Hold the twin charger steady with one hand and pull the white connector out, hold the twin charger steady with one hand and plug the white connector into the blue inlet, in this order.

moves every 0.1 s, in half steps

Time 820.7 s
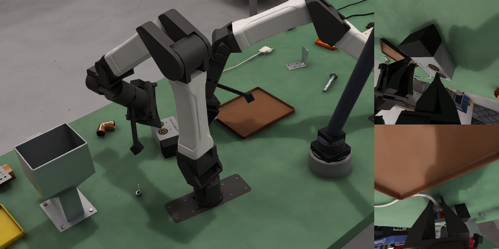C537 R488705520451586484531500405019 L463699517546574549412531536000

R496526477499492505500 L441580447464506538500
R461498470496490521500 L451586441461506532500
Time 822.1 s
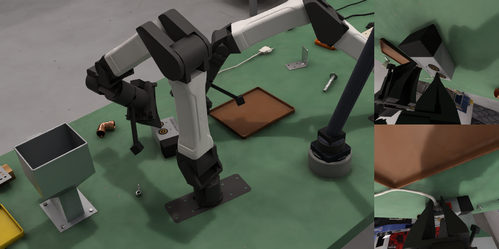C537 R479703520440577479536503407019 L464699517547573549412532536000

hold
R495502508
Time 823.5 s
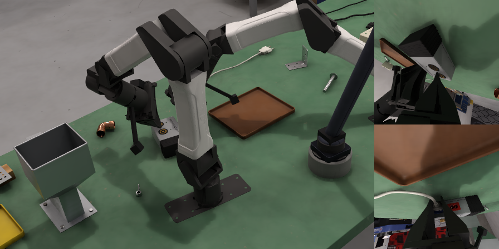C537 R476704524441578480535504407019 L464699517547573549412532536000

R464476517506502518500 L496584430458508511500
R450468495500498523500 L505582430457508507500
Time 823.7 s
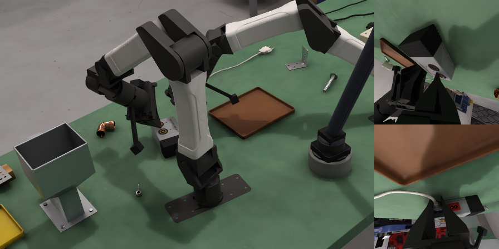C537 R475704524440578481536504407019 L464699517547573549412532536000

R439460471496494528500 L511580428456510505500
R443458478497494527500 L511578428
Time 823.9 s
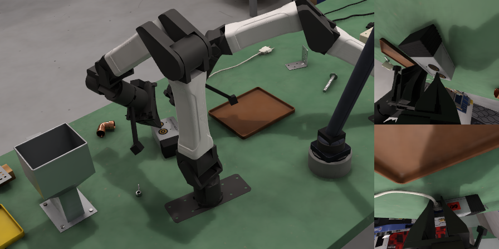C537 R474704522440577479536503407019 L464699517547573549413533536000

R446458479
R447458481 L511580428
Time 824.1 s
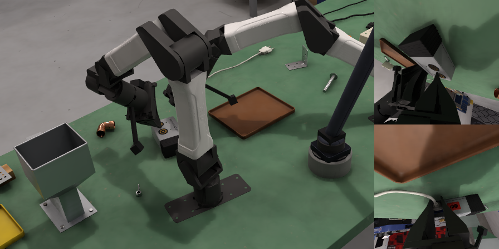C537 R474704522440577479537503407019 L464699517547573549412533536000

hold
R446460479497494527500 L516580425457508502500
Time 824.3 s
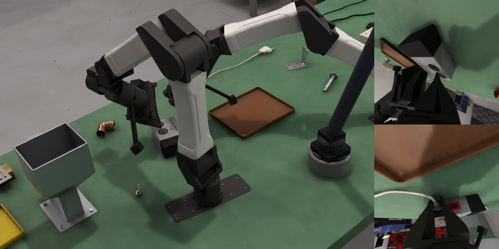C537 R474703522440577479537503407019 L464699517547573549412532536000

R436472463496492525500 L528580423456510496500
R423480448496490528500 L544576421453510488500
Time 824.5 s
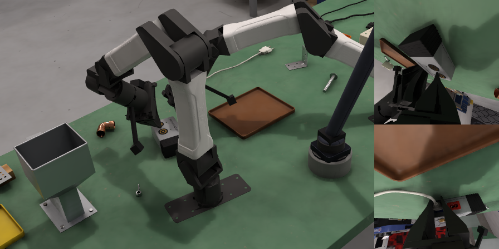C537 R473704522441578479537502407019 L465699517548573549413534536000

R409476438494486536500 L563572414451510480500
R396466427494482548500 L578570407448512475500
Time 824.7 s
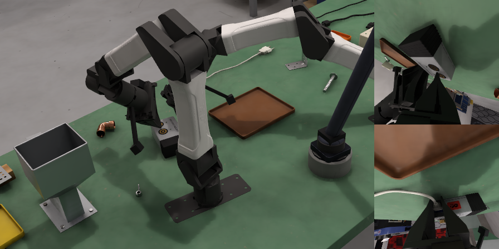C537 R473704521442579479537502407019 L465699516549573548413535535000

R389462422491480554500 L579570406447512473500
R383458416491480559500 L579570406
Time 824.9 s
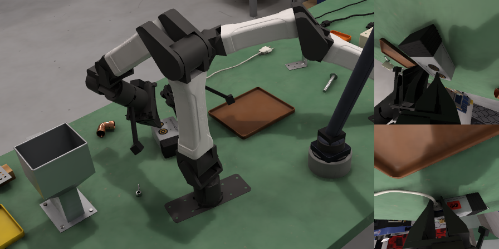C537 R472704521442578478537502407019 L465699517549573548413535535000

R380454411490478562500
R379450409489478564500
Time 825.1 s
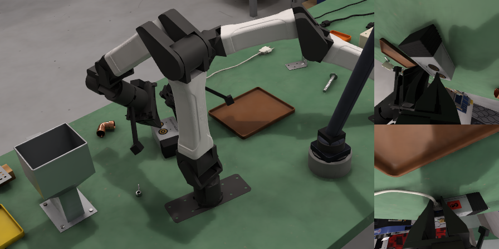C537 R471703521441578479537503407019 L465699517549573548413535535000

R383450416490478562500
R392454427492482556500 L574570409448512475500
R416466448493486544500 L545566422456510489500
R446482472497492527500 L509560441467508503500
R483496494501498509500 L480556454474506518500
R515510514502504492500 L459556462478502525500
R528522520504506484500 L449554465478502529500
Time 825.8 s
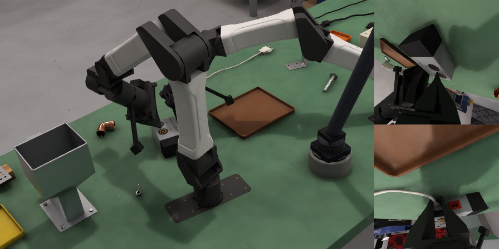C537 R472704522442579479536502407019 L463699517546573550412531535000

R538530521504506479500 L446552467479504531500
R539530519 L444552468
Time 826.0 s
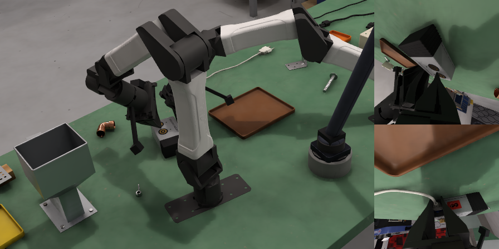C537 R472704522442579480536502407019 L463699517546574550412531536000

R539530519505506481500
L445552470479502531500
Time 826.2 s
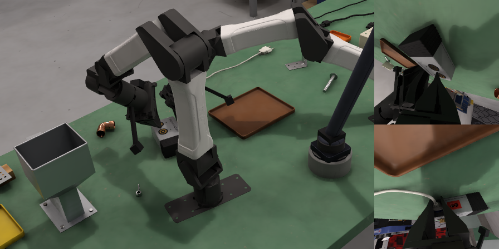C537 R472704522442579480536502407019 L463699517546574550412531535000

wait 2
R516510504502502492500 L462538479485502523500
R498494492501498502513 L479524489492502514500
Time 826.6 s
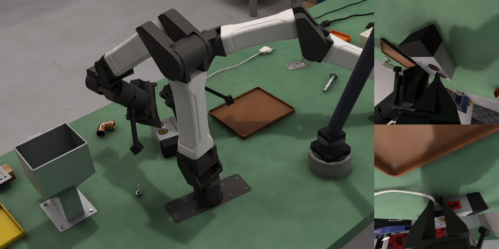C537 R472703522442579479536502407019 L463698517546573550412532535000

R494494494 L493508500499502505500
R502492499501500502506 L503494505503502501500
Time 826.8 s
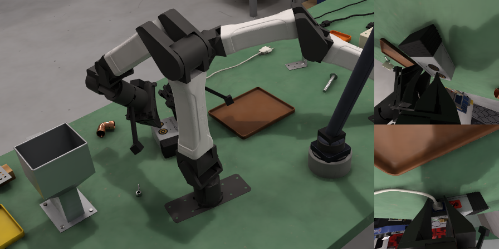C537 R472703521441578479537502407032 L464698517547573550412532536000

R526474508 L503482505502500499500
R556456516502500499500 L499472503498498501500
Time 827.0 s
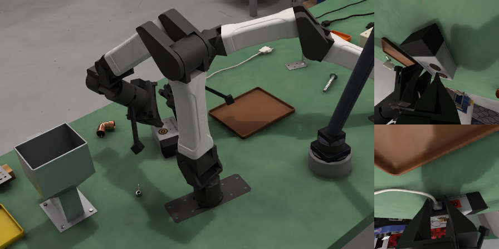C537 R473702522441578479536503407036 L465697518548572550413533536000

R581434519 L494476501481490504500
R589420521 L495484499463478508519
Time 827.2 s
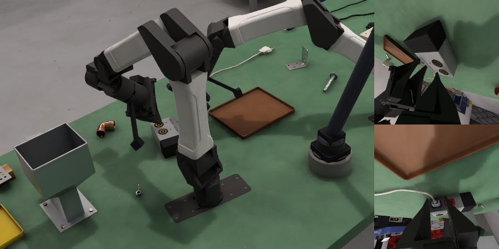C537 R481698524443579480536503407036 L464695518547574548412534533000

R598416523 L498480497452468512500
R598426521501500502505 L500472493451460515531
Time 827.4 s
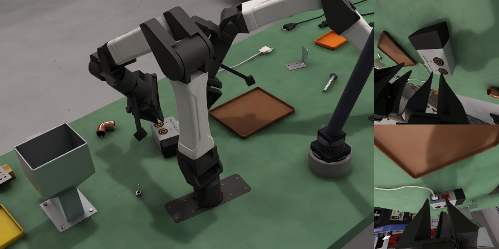C537 R490689526442579480536503407036 L464694517540583540408535518019

R586442516500500500500 L509480488454454520500
R566458510 L519494482459450522519
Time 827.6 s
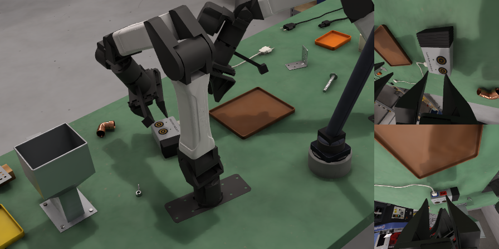C537 R498683528441579480536503407041 L465692516529590531405531499038

R540476504 L524504481468452524500
R520488502500500500504 L519508484477458523519
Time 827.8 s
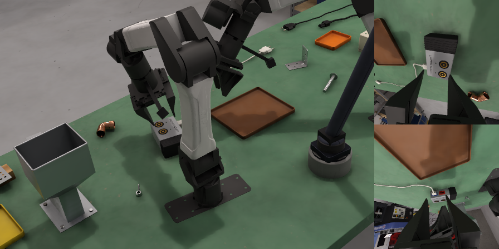C537 R502681528442579480536503407041 L466692515521594525404525485057

L511506491488472514500
hold
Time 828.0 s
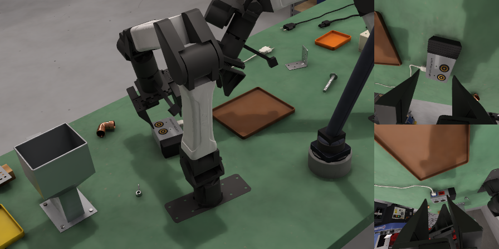C537 R503681528442579480536503407045 L468692513511597521406517471075

hold
hold
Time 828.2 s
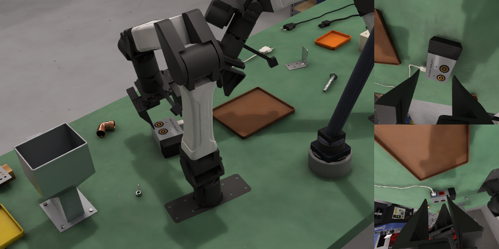C537 R503681528442579480536503407045 L468693513510597520407516468075

L500500500499500503500
hold
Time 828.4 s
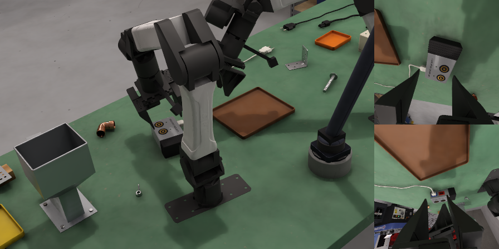C537 R503681528442579480536503407045 L468693513509598520406515468075

hold
L495510496498500501500
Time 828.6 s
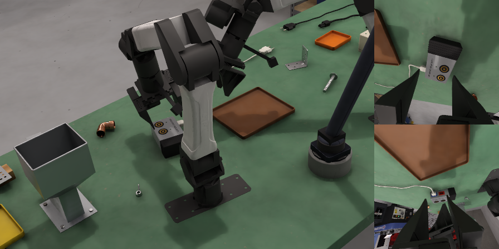C537 R503681528442579480536503407045 L468693513509598520406515468075

L490522492497500499500
L493530492496500500500
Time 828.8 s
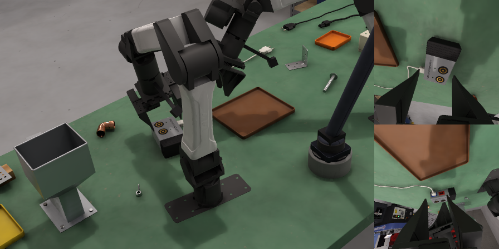C537 R503681528442579480536503407045 L467695512509598519406515468075

L496532493496500500500
L499528498
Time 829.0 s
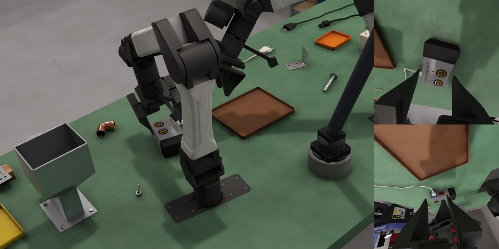C537 R503681528442579480536503407045 L467698512509598518406514468075

L502524499497500499500
L505514501498500501500
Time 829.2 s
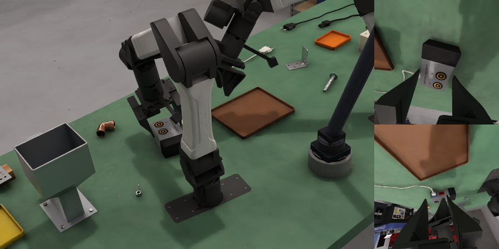C537 R503681528442579480536503407045 L467699512509598517406514468075

L508508502
L508514502
